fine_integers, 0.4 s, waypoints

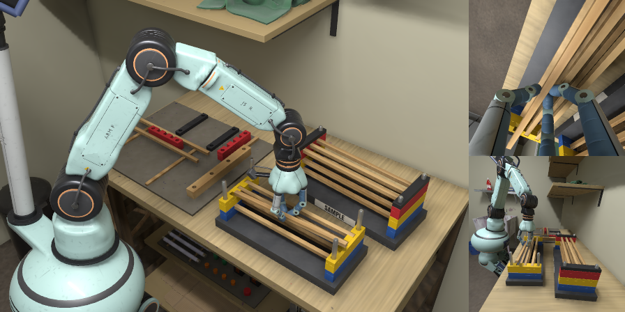R 324 -344 127, -6 -6 -100, 100 1 -6, 10, tips 0 -19 147, 13 5 145, -5 5 146. Base. Camera -426 -884 1033, 57 55 -61, 67 -74 -4
32360,-34412,12685,-22053,-22289,1271,1033,0,-1854,14661,1266,541,14477,-497,520,14622,0,0,0

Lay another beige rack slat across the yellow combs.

31558,-33519,11485,-21939,-22192,1009,0,0,-1231,14429,1316,249,14486,-466,-107,14472,39,6,0
